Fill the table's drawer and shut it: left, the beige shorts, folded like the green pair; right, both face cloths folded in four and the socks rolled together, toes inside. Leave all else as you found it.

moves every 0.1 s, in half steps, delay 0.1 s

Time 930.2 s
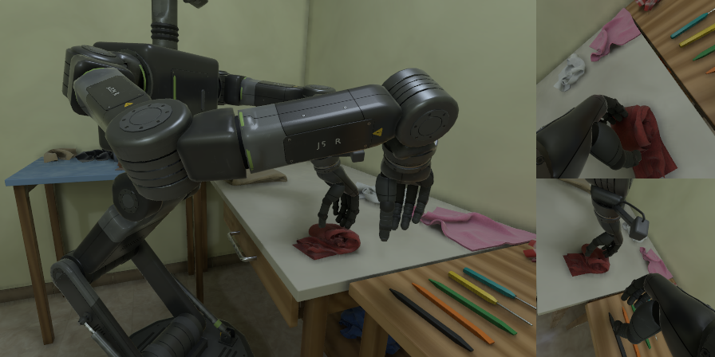C515 R548547366500600500544500590037t515521624i521573625m504573625r488573622l472575609e465513340 L539566414482598490416479449063t515492624i521414625m504414625r488414622l473412610e534500483

L495472502502502496500t500498500i500501500m501500500r500505500l500504499
L495478502502502495500t500492500i500504500m500501500r500505500l500506499
L494484499503504493500t500499500i500501500m500502500r500500499l499500500
L490488498504506491500t500494500i500504500r500504500l499503500
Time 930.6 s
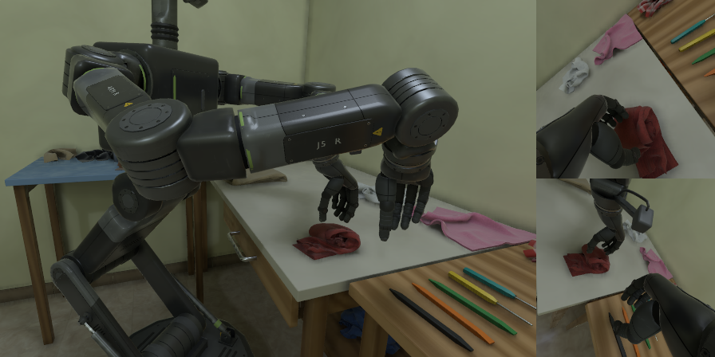C515 R548547366500600500544500590037t515521624i521573625m504573625r488573622l472575609e465513340 L538562414485598491415482450054t515487624i521419625m504417625r488420622l473419609e534497482

L484492497505504489500t500502500i500499500r500498500l500498500
L480494495505504489500i500499500
L476496496505504489500
L472496494507506490500
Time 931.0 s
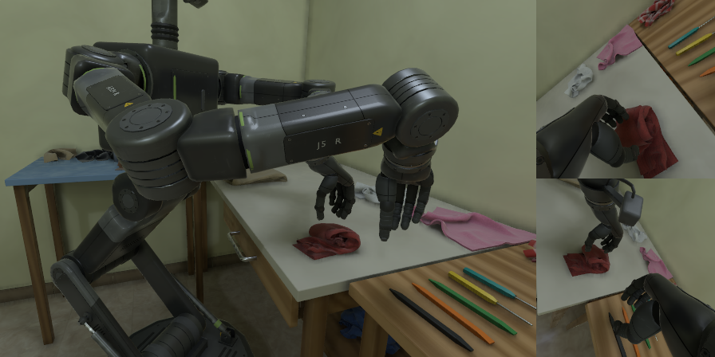C515 R548547366500600500544500590037t515521624i521573625m504573625r488573622l472575609e465513340 L536561413492600495413490452050t515485624i521420625m504420625r488420622l472418609e533496479

L468496492507506490500
L470496493505504489500
L479498497
hold
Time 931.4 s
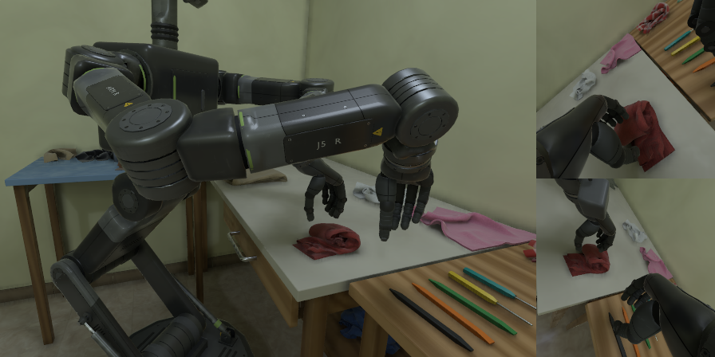C515 R548547366500600500544500590037t515521624i521573625m504573625r488573622l472575609e465513340 L530560411499600500411499455051t515486624i521420625m504420625r488419622l473417609e531495473

hold
L499498502
hold
R499498502
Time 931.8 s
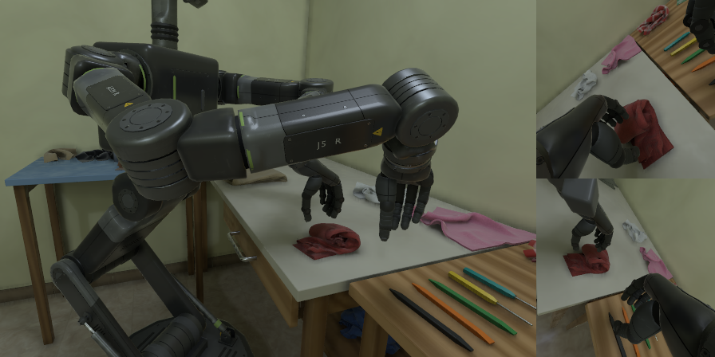C515 R548547366500600500544500590037t515521624i521573625m504573625r488573622l472575609e465513341 L529560411500600500410500455051t515486624i521420625m504420625r488419622l473417609e530496472

R500498500 L499498502500502500500 B499499502
L502498501 B498498503
R498496499500502500500 L504498502500502500500 B498496505
R498496499 L504498502500502500500 B498495506
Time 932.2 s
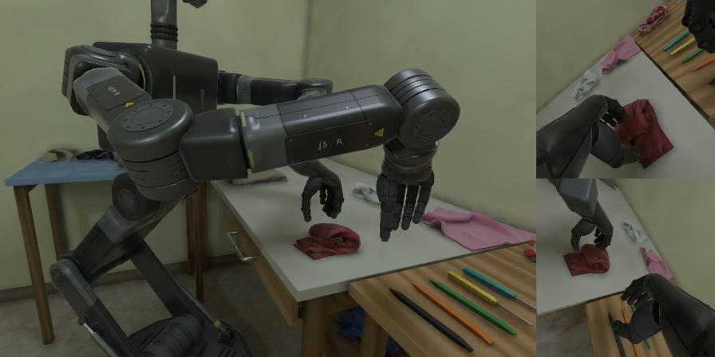C515 R548547366500600500543500590037t515521624i521573625m504573625r488573622l472575609e466513341 L529560411500600500410500456051t515486624i521420625m504420625r488419622l473417609e530496472

R499498497500504500500 L504498500500502500500 B497495507
R502498496 L505498498500504500500 B496495508
R501496498500504500500 L507498499e501490498 B496493510
R501496498500504500500 L507498499500504500500 B495492511
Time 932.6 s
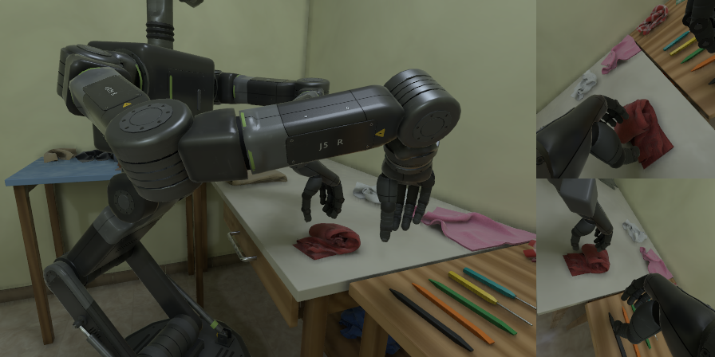C515 R549547366500600500543500590037t515521624i521573625m504573625r488573622l472575609e466513340 L529560411499600500410500456051t515486624i521420625m504420625r488419622l473417609e528495473

R501498494500504500500 L508498497500504500500 B495492512
R499496493498506499500 L508496497500506500500 B494491513
R500496496498506499500 L509496500498506499500 B494490514
R501498494500506500500 L510498498498506499500 B493489515
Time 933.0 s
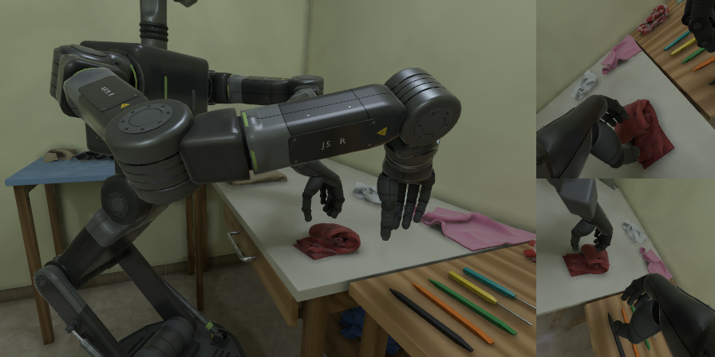C515 R549547366500600500544500590037t515521624i521573625m504573625r488573622l472575609e466513338 L530560411499600500410500456051t515486624i521420625m504420625r488419622l473417609e524494474

R500498491500506500500 L511498496500506500500 B493488516
R500498491500506500500 L512498497500506500500 B493488517
R501498492500506500500 L512498497500508500500 B492488518
R501498492500508500500 L512498497500508500500 B492487518
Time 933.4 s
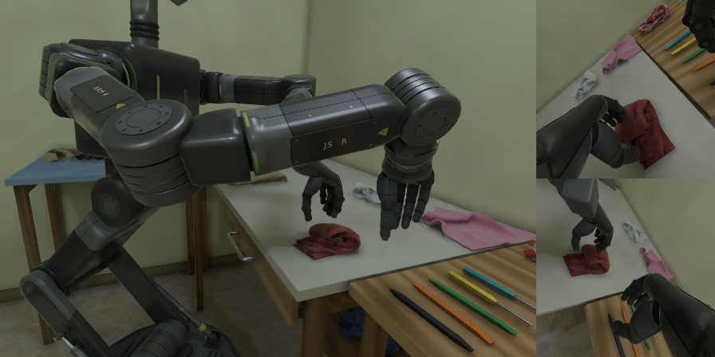C515 R549547366500600500543500590037t515521624i521573625m504573625r488573622l472575609e466513336 L530560411499600500411500455051t515486624i521420625m504420625r488419622l473417609e519493475

R502496495498508499500 L512498497500508500500 B492486519
R500496489499508497500 L511496494499508497500 B492486520
R502498490500508500500 L514498493499508497500 B491486521
R500498491500508500500 L516498494500508500500 B491485521
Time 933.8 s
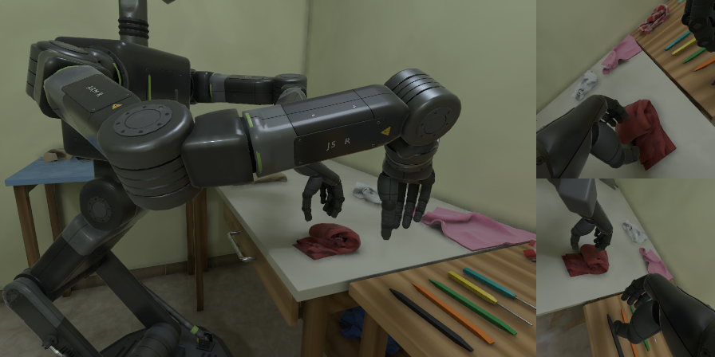C515 R549547367501600500543500590037t515521624i521573625m504573625r488573622l472575609e467513333 L530560412500600500410500456051t515486624i521420625m504420625r488419622l473417609e513493477

R501496492500508500500 L515498496500506500500 B491485521
R501498487500508500500 L515498496500508500500 B491485521
R503498488500508500500 L513498495500508500500 B490485521
R502498490500508500500 L515496496498508499500 B490484521
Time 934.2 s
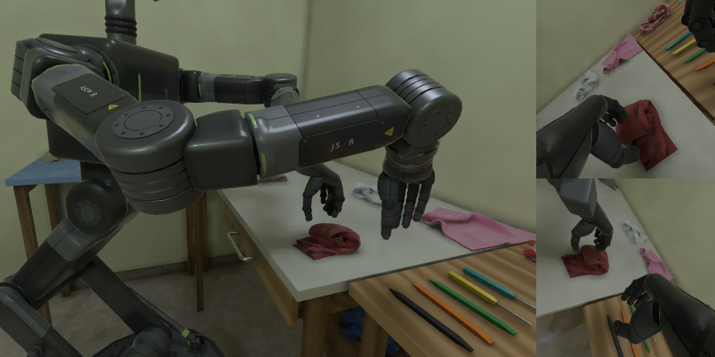C515 R549547367500600500543500590037t515521624i521573625m504573625r488573622l472575609e468513330 L530560412500600501411500455051t515486624i521420625m504420625r488419622l473417609e505493477

R500498491500508500500 L514496493498508499500 B490484522
R500496489500508500500 L516498494500508500500 B491485522
R500498489498508499500 L516498494500508500500 B491485522
R502498490498508499500 L515498496500508500500 B491485521
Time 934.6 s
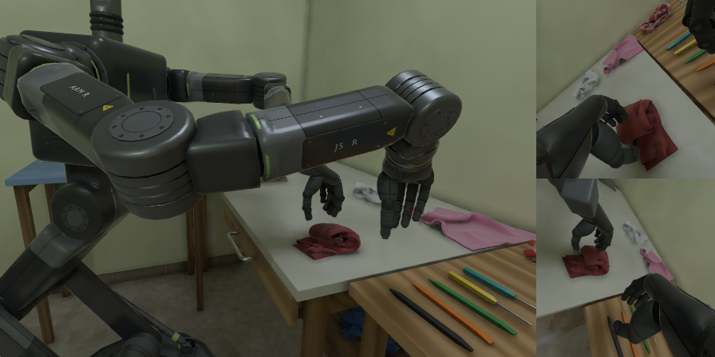C515 R549547368500600500542500591037t515521624i521573625m504573625r488573622l472575609e469513327 L530560412500600500411500455051t515486624i521420625m504420625r488419622l473417609e498493477

R501498492500508500500 L514498498500508500500 B491485521
R500496489500508500500 L511498494498508499500 B491486520
R500496489500508500500 L512498497498508499500 B491486520
R500498491500508500500 L513498495500508500500e499494493 B492486520
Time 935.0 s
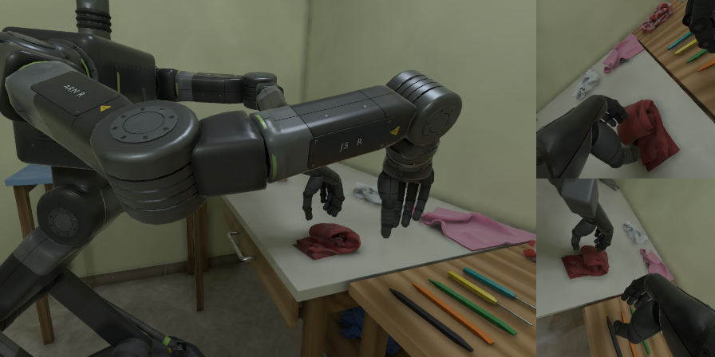C515 R550547369500600500542500591037t515521624i521573625m504573625r488573622l472575609e470513324 L530560413499600500411500454051t515486624i521420625m504420625r488419622l473417609e491493477

R501498492500508500500 L513496495500508500500 B492486519
R501498492500506500500 L513498495500508500500 B492487518
R500498491500506500500 L510500498500506500500 B492488517
R501496494499506497500 L510498498499506497500 B493488517
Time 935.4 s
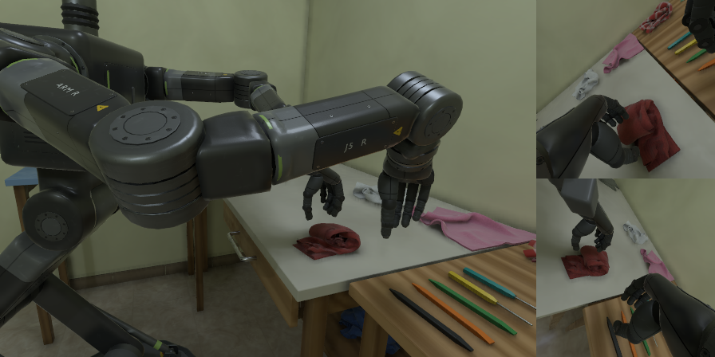C515 R550547369500600500542500591037t515521624i521573625m504573625r488573622l472575609e471513321 L530560413499600500411499455051t515486624i521420625m504420625r488419622l473417609e484492475

R501496494498506499500 L510496498499506497500 B493489516
R499498493500506500500 L510496498500506500500 B494490514
R501498494500506500500 L508498497 B494490513
R500498496500506500500 L508498497500504500500 B495491513
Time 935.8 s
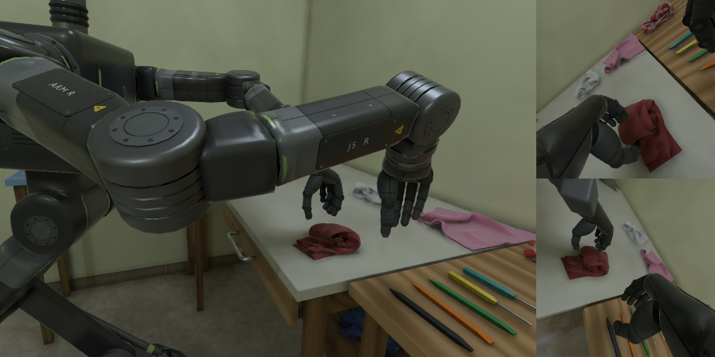C515 R550547369500600500542500591037t515521624i521573625m504573625r488573622l472575609e472513319 L530560414500600500411500454051t515486624i521420625m504420625r488419622l473417609e479492474

R500496496 L506498496500504500500 B495492512
R500496496500504500500 L505496498498504499500 B496493510
R499496497 L504498500498504499500 B496493509
R499496497 L504498500 B496495508
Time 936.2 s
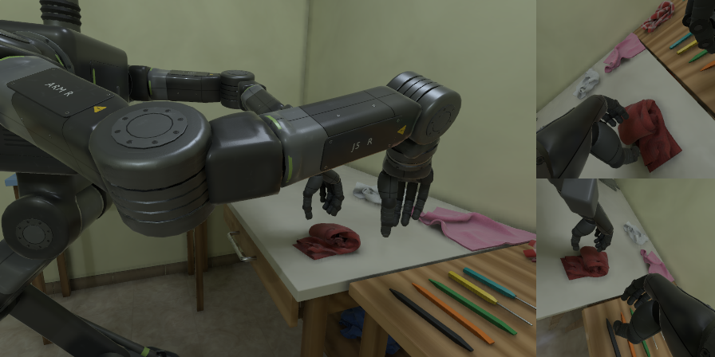C515 R550547370500600500542500591037t515521624i521573625m504573625r488573622l472575609e473513317 L530560414500600500411499454051t515486624i521420625m504420625r488419622l473417609e475492473

R498498499500502500500 L503498499500502500500 B497496507
R498496499 L500496500500502500500 B498496505
R498496499500502500500 L499498502 B498497503
B499498502
